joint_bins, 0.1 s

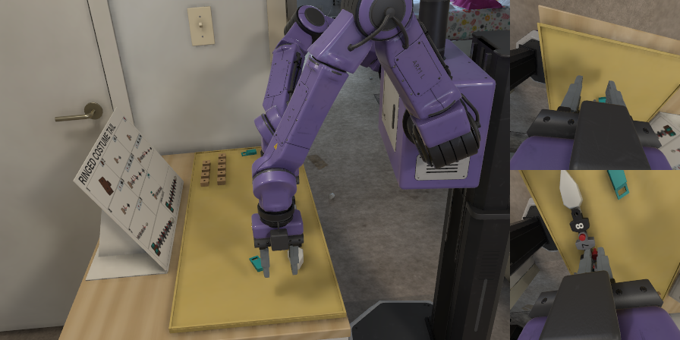R joints 119 -11 61 86 -34 -73 4, 397 129 875, 0 -1 -100, 99 12 0, 12. L joints 156 6 -13 128 7 -32 93, 389 330 861, 0 0 -100, 99 14 0, 46. Torso joints 686. Base. Camera 328 1081 1500, 11 -87 -48, -99 -8 -8

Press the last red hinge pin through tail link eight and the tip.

128 128 128 128 128 128 128 0 128 128 128 128 128 128 128 123 128 128 128 128
